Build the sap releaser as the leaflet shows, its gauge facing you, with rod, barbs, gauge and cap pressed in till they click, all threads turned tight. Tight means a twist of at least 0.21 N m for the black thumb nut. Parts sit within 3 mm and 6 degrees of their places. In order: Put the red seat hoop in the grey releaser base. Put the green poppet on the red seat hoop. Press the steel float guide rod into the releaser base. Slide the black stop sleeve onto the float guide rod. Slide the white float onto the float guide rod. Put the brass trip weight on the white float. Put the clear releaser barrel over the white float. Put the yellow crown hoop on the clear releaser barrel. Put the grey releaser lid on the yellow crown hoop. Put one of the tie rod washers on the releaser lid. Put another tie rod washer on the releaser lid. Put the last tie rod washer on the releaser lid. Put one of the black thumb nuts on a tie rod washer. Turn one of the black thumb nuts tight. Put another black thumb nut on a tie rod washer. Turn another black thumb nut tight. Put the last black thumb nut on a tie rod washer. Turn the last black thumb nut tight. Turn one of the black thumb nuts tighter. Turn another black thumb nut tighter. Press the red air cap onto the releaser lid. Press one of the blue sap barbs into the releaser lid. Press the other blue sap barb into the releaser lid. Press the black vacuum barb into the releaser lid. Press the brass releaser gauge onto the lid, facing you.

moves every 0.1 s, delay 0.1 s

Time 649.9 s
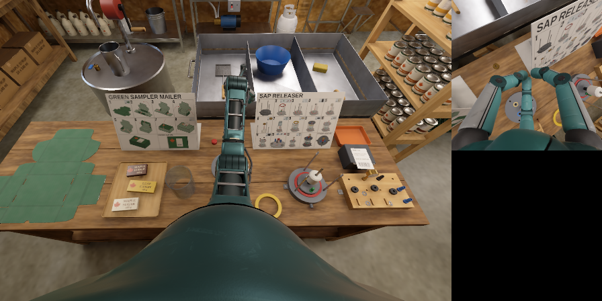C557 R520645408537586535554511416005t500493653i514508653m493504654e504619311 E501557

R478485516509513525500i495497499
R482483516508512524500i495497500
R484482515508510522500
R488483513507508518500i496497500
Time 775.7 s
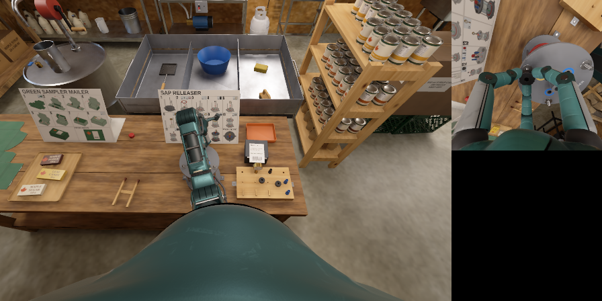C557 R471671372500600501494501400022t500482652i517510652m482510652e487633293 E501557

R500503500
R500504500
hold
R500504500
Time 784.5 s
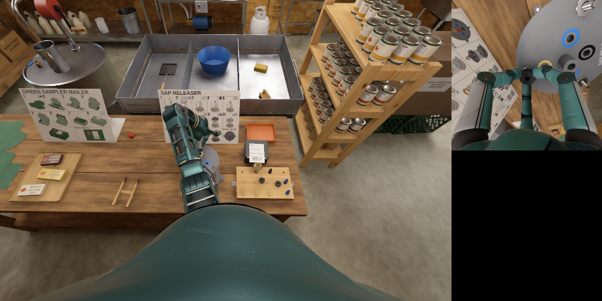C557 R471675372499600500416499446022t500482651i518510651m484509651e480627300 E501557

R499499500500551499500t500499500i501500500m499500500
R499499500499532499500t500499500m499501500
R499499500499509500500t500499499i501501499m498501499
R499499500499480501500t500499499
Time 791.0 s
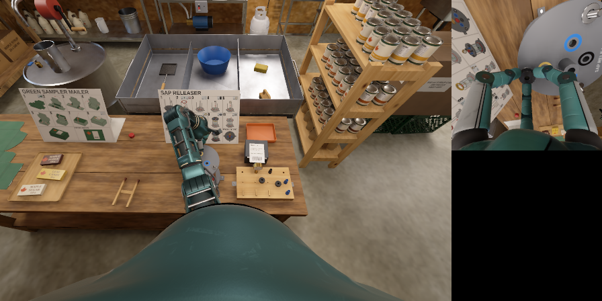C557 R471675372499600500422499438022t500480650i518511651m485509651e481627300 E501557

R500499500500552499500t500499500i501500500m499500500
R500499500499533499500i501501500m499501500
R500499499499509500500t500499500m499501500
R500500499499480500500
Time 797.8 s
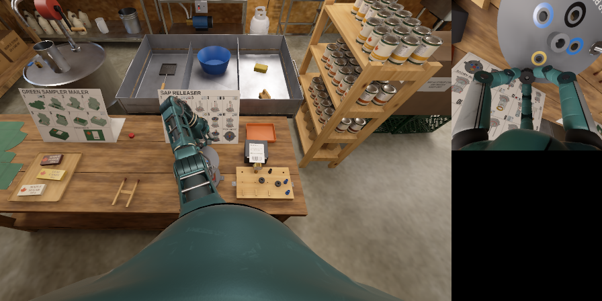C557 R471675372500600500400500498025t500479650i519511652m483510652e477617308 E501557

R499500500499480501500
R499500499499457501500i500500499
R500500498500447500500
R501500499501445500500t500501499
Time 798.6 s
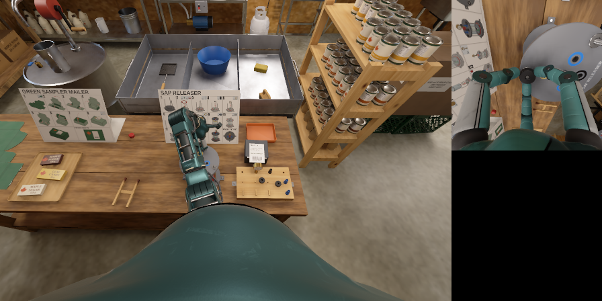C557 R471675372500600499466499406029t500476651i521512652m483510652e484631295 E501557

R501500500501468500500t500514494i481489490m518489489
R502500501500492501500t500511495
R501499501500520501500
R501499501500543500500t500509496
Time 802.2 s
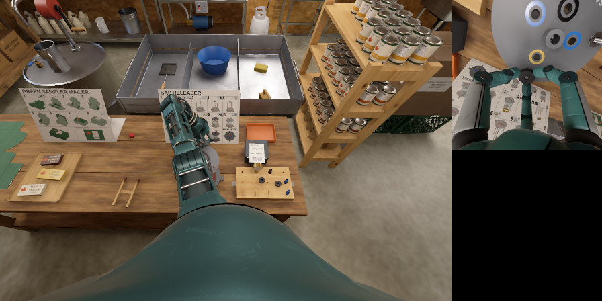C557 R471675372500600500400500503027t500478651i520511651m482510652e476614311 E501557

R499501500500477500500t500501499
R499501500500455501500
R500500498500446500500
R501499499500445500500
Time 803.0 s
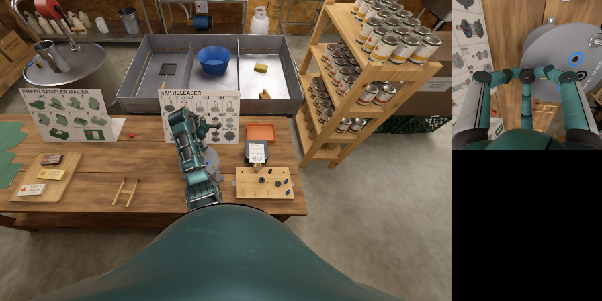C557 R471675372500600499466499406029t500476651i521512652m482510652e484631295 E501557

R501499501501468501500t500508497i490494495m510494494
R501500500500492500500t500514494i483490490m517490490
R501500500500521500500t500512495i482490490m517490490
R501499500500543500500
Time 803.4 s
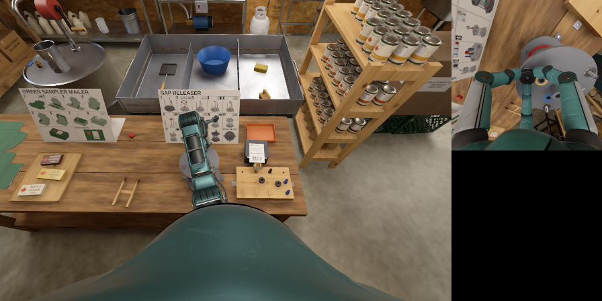C557 R471675372500600500498500400022t500481650i518511651m485509651e488634292 E501557

R501499500500553500500
R500499500500555500500
R500499500500555499500
R500499500500555499500t500506497i487493493m512493493
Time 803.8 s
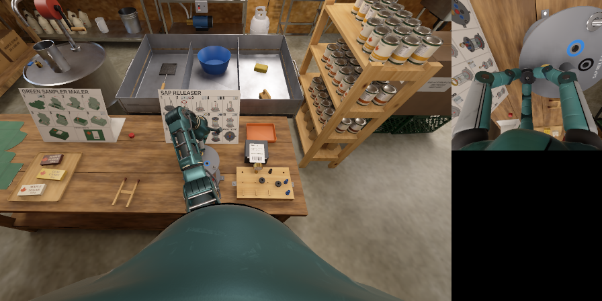C557 R471675372499600500428499430022t500481650i518511651m485509651e482629297 E501557

R499499500500555500500t500502499i496497498m504498498
R499499500500551500500t500499500i501500500m499500500
R500499499500532499500t500499500m499501500
R499499499500508500500
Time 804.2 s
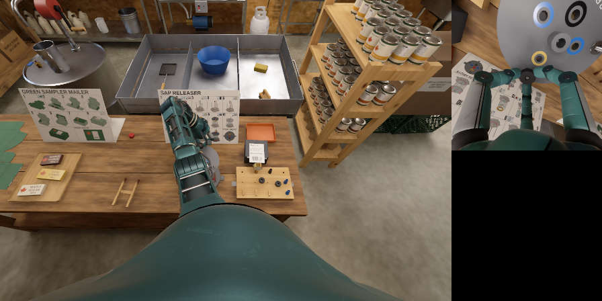C557 R471675372500600500400500499025t500479650i520511651m484509651e477617308 E501557

R498499500499479501500
R499500500499457501500
R500500499500447500500
R501500499501445500500
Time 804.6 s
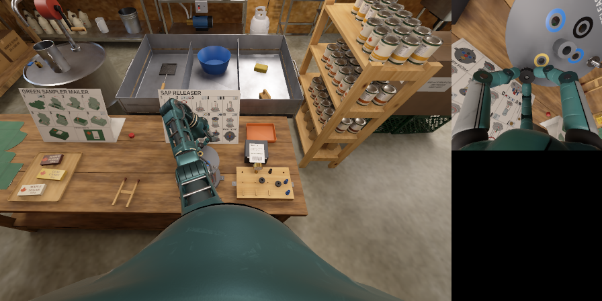C557 R471675372499600499408499461026t500478650i520511651m483510651e478621305 E501557

R501500500500445500500
R500500500500445500500t500496502i503501501m500500501
R500501500500445500500t500501500i495497498m504497498
R501501500501450500500t500507497i487493494m512493494
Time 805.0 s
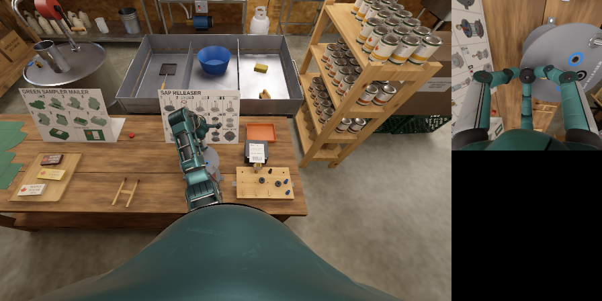C557 R471675372500600499466499406028t500476651i521512652m483510652e484631295 E501557

R501500500501468501500t500514494i481489490m518490489
R502500501500492501500
R501500502500521500500t500509496i483490491m516491491
R501499501500543500500
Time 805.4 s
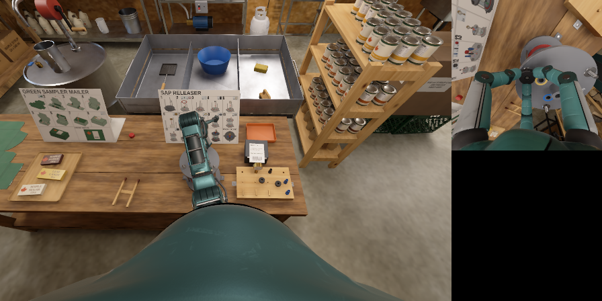C557 R471675372500600500498500400022t500481650i518510651m485509650e488634293 E501557

R501499501500554500500
R501499501500556500500
R501499501500556499500
R500499500500555499500t500507497i488493494m512493493
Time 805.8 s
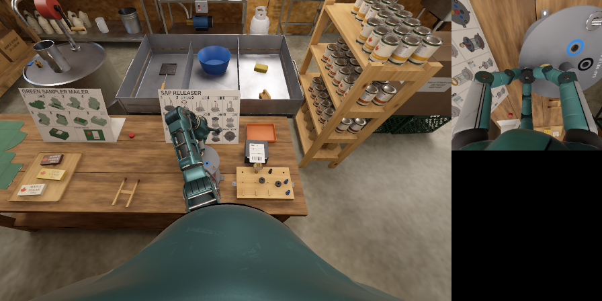C557 R471675372499600500429499430022t500480650i518510651m485509650e482629297 E501557

R500499500500555500500t500502499i496498498m504497498
R500499500500551500500t500499500i501500500m499500500
R500499500500532499500
R500499499500508499500
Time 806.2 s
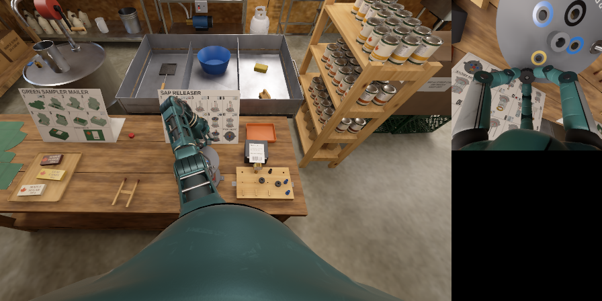C557 R471675372500600500400500499025t500479650i519511651m483510651e477617308 E501557

R500500499499479500500
R500501499499457501500
R500500499500447501500
R500500500501445500500
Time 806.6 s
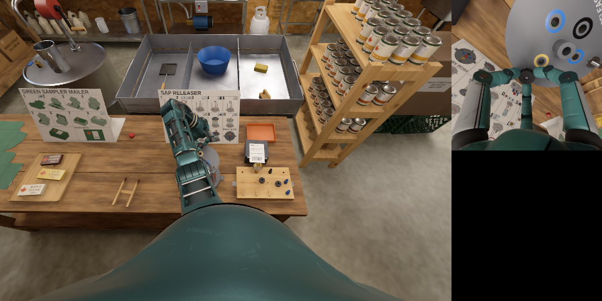C557 R471675372499600499408499462026t500478650i520511651m483510651e478621305 E501557

R500501500501445500500
R500501500500445500500t500498501
R501500500500445500500t500504499i492495497m508496497
R501500501500449500500t500510496i485491492m515491492
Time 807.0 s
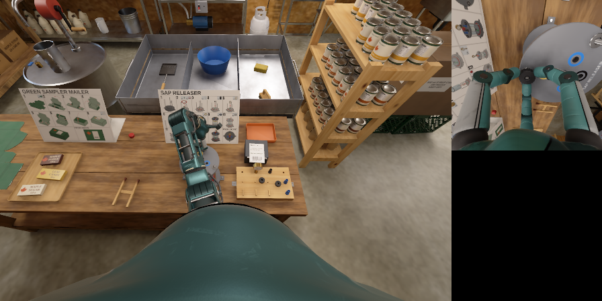C557 R471675372500600499466499406026t500477651i520511651m484510651e484631295 E501557

R501500501501468500500t500512495i483490491m517490491
R502500501501492500500i483490491
R502500501500521500500t500509496
R501500501499544500500
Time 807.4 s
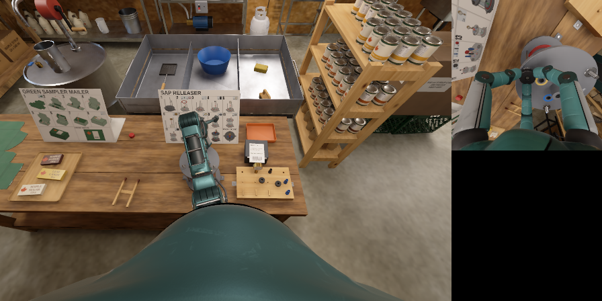C557 R471675372500600500498500400022t500481650i518510650m485509650e488634292 E501557

R501500501500554500500m516491491
R501500500500555500500
R501499500500555499500
R501499500500556499500t500507497i487493494m512493494
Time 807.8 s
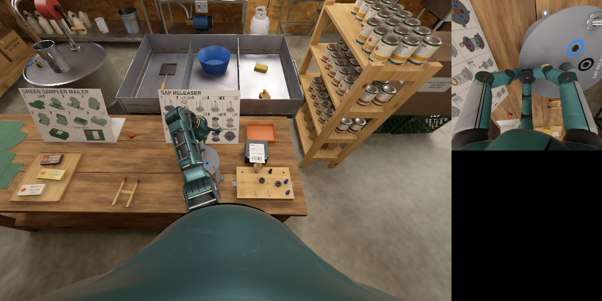C557 R471675372499600500429499430022t500481650i518510650m485509650e482629297 E501557

R500499500500555499500t500502499i496498498m504498498
R500499499500551500500t500499500i501500500m499500500
R500499499500532500500t500499500
R500499499500508500500
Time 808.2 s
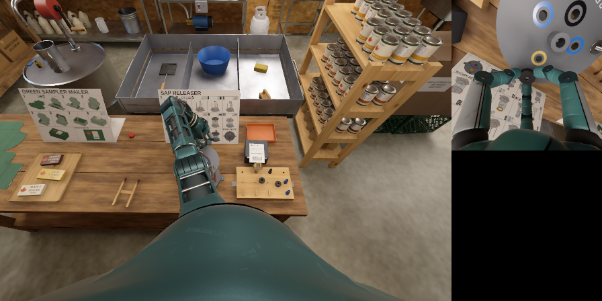C557 R471675372500600500400500499025t500479650i519511651m484509651e477617308 E501557

R499500500500479500500
R499500500500456500500
R500500499500447500500
R501500499500445500500
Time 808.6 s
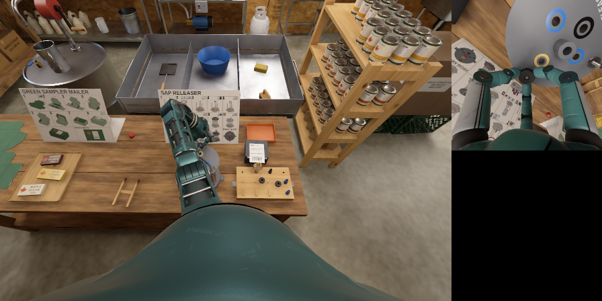C557 R471675372500600499408499461026t500478650i520511651m484510651e478621305 E501557

R501500500500445500500t500502499
R500500500500445500500t500499501
R500500500500446500500t500504499i492495497m508495497
R501500500501449500500t500510496i485491493m515491492
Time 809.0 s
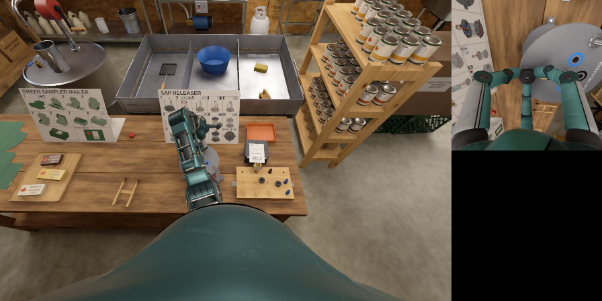C557 R471675372500600499466499406026t500478651i520511651m484509651e484631295 E501557

R502500501501468501500t500512495i483490491m517490491
R502500501500488501500
Rt500509496m516491491
hold
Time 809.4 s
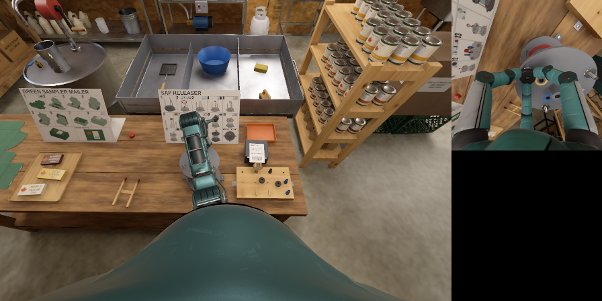C557 R471675372500600500505500400022t500481650i519511651m485508651e488634293 E501557

hold
R501500501500524500500
R501500501500546500500
R501500501500555499500
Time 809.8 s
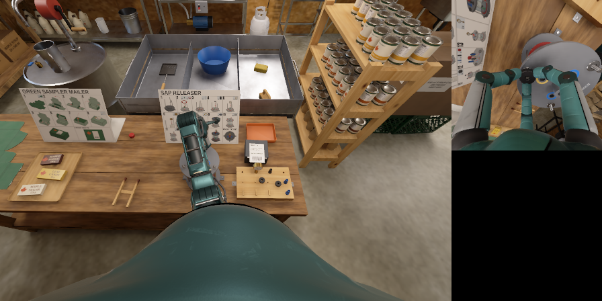C557 R471675372499600500482500402022t500481650i518511650m485508650e487634293 E501557

R501500500500555499500
R501500500500555499500
R501500500500555500500t500507497i487493494m512493493
R500499500500555500500t500502499i496498498m504498498
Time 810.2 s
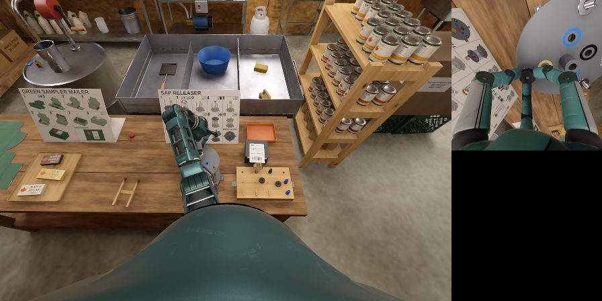C557 R471675372499600500416500446022t500481650i518511650m485508650e481627299 E501557

R500499499499551499500t500499500i501500500m499500500
R500499499499532499500t500499500i501501500
R500499499500508500500m499500500
R499500499500479501500
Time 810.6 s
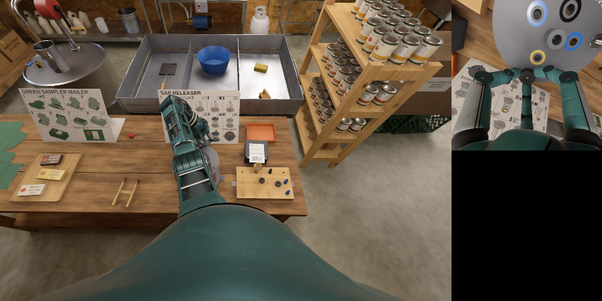C557 R471675371500600500400500502026t500479651i520511651m484509651e476615310 E501557

R499500499500457501500
R500500499500447500500
R500500500500445500500t500501499i499499500m501499499
R500500501500445500500
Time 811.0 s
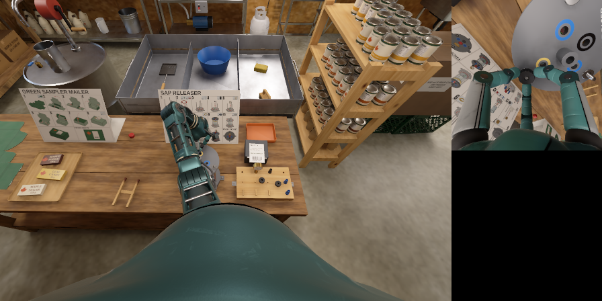C557 R471675372499600499418499443027t500478651i520511651m483510651e479624303 E501557

R500500500501445500500t500496502i501501502m498501502
R501500499501445500500t500497502i500500501m500500501
R502500500501449501500t500504499i491495497m508495497
R501500501500468501500t500514494i483490491m517490490
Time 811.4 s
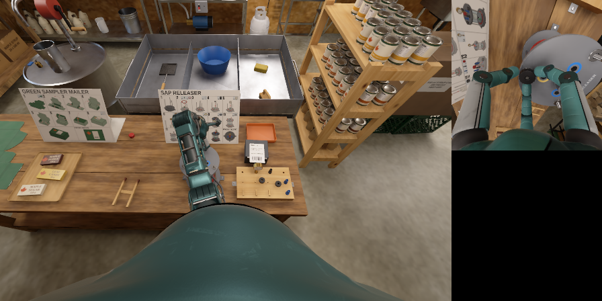C557 R471675372500600500485500401029t500476652i521512652m483510652e486633294 E501557

R501500501500492500500t500515494i481489490m518489489
R501500501500521500500t500511495
R500500500500543500500
R500500500500553500500
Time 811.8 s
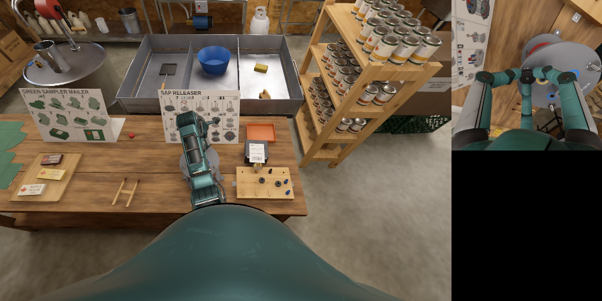C557 R471675372500600499481499402022t500481650i518510651m485509651e487633293 E501557

R500500500500555500500
R500499500500556499500
R500499500500556499500t500508497i486492493m513493493
R500499500500555499500t500503499i495497498m505497498
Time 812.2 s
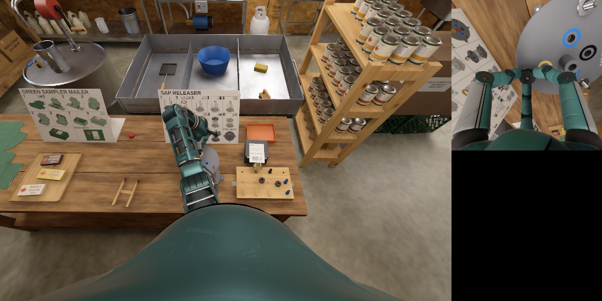C557 R471675372499600500415499447022t500481650i518510651m485509651e480627300 E501557

R499499500500550500500t500499500i501500500m499500500
R500499500500532500500
R499500500500508500500t500499500i501501500m499501500
R499500500500479500500
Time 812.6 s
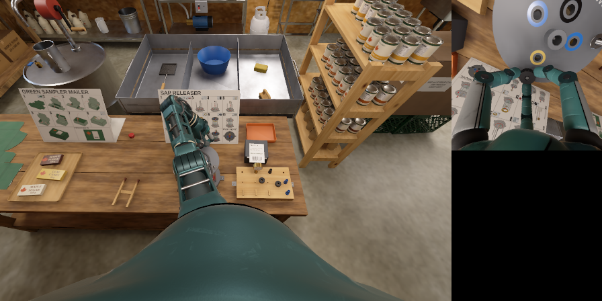C557 R471675372500600500400500502026t500479651i520511652m483510651e476615310 E501557

R499501499499457500500t500500499
R500501499499447500500
R500500499500445500500
R501500500501445501500
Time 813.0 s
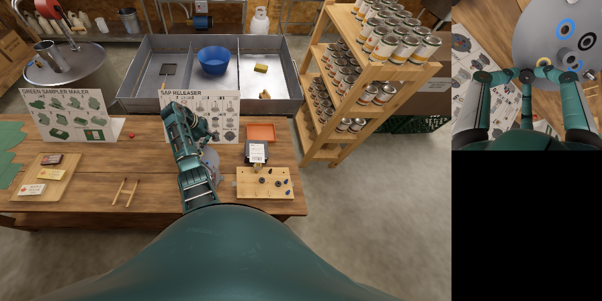C557 R471675372500600499418499443027t500477650i520512652m483510651e479624303 E501557

R501500500500445501500t500495502i499500501m500500501
R501500500500445500500i497499501
R501501500501449500500t500496502m499501501
R500500500501468500500t500504499i494496497m506497497
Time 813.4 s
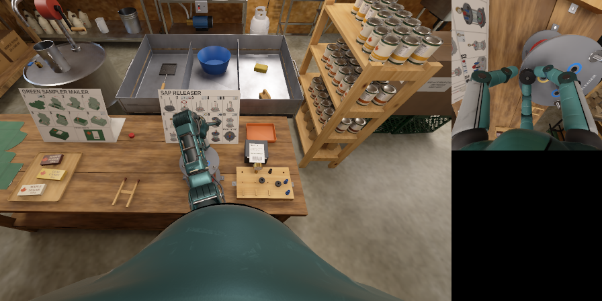C557 R471675372500600499485499401031t500473652i520512653m482510652e486632294 E501557

R500500500500492500500t500512496i487492493m514492493
R500500500500521501500t500516493i481489488m519489488
R500500501500544501500t500511495i482490489m518490489
R500499501500554500500
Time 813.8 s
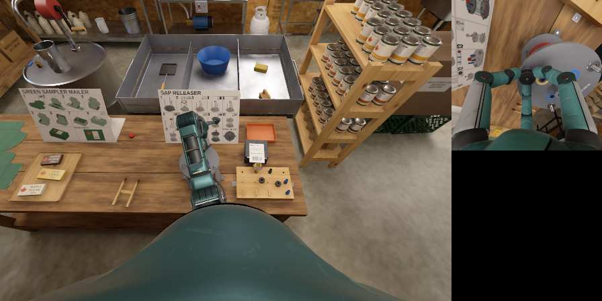C557 R471676371499600500481499402022t500480650i518510651m485509651e487634292 E501557

R500499500500555499500m517490490
R500499500500555499500
R500499500500555499500t500507497i487492493m513493493
R499498500500555499500t500502499i495497498m505497498
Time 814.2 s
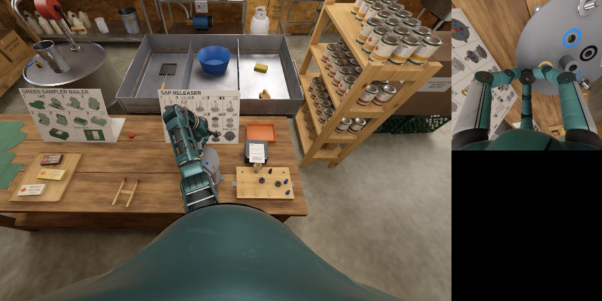C557 R471676372499600500416499446022t500480650i518510651m485509651e481627299 E501557

R499498500500551499500t500499500i501500500m499500500
R500498500499532500500t500499500m499501500
R499499500499509500500
R499500499499480500500
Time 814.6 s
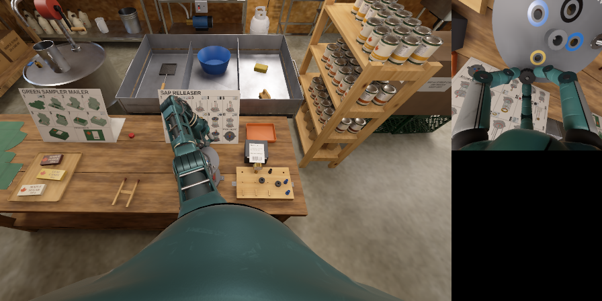C557 R471675372500600500400500502026t500478650i520512652m483510651e477615310 E501557

R499500499500457500500
R500500499500447500500
R501500499500445500500t500501499
R501500499500445500500
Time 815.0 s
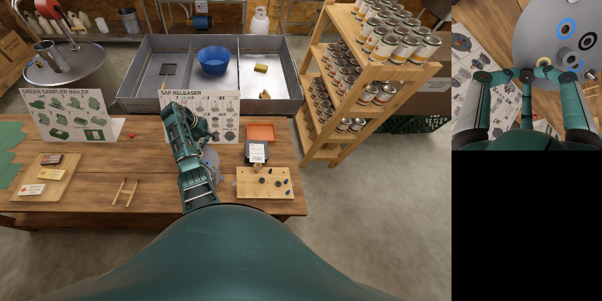C557 R471675372500600500418499443026t500478650i520511652m483510651e479624302 E501557

R501500500500445500500t500496502i501501501m500500502
R501500501500445500500t500499501i497498499m502499499
R501501500500449500500t500506499i489493495m510494495
R501501500500468500500t500513495i481489490m517490490
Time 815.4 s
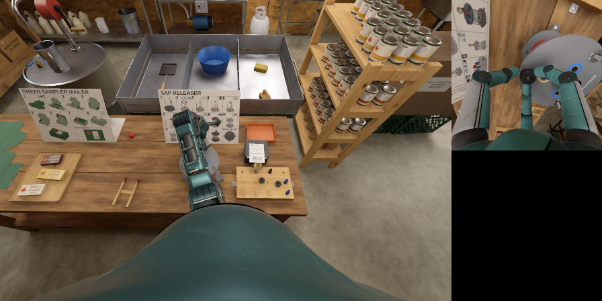C557 R471675372500600499485499401028t500476651i520511652m483510652e486632294 E501557

R501500500500492501500t500512495i481489490m518490490
R501500500500521501500t500508496
R501500500500543500500t500506497i486492493m513492493
R500500500500552499500t500502499i495497498m505497498
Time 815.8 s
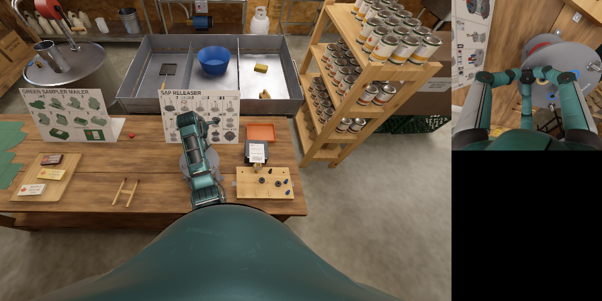C557 R471676372499600500482500402022t500481650i518510651m484509651e487633293 E501557

R500500500500550499500t500499500i501500500m499500500
R500499500500531500500t500499500i501501500m499501500
R500500500500512500500t500499500i501501500m499501500
hold
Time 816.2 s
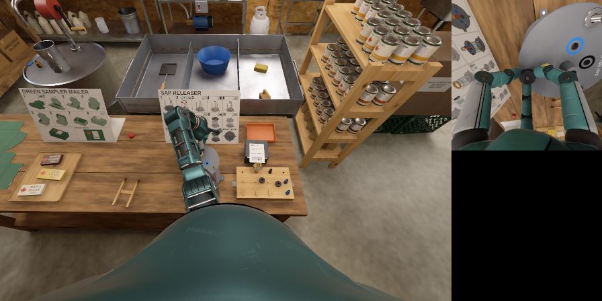C557 R471675372499600500431500427026t500480650i520512652m483510651e482629298 E501557

hold
R500492499
R500485500
R500480500
